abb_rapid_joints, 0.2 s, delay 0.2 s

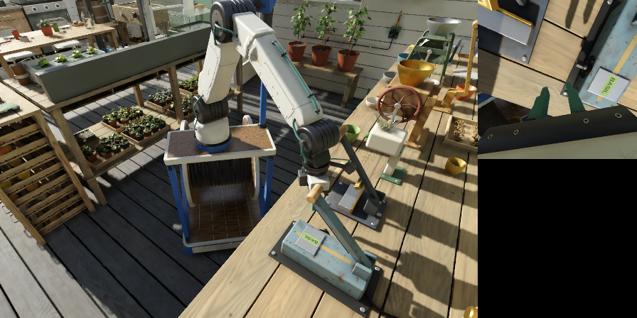R joints -25 24 98 5 51 -59, 794 248 95, 7 11 -99, 99 -16 5, 32. Camera 1274 -30 674, -77 9 -63, 13 99 -2
MoveAbsJ [-25.0,24.5,98.2,4.9,51.1,-59.1], vmax, fine, tool0;
g_MoveTo 32.2;

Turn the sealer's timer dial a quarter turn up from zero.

MoveAbsJ [-29.6,32.0,87.7,-2.3,62.6,-64.3], vmax, fine, tool0;
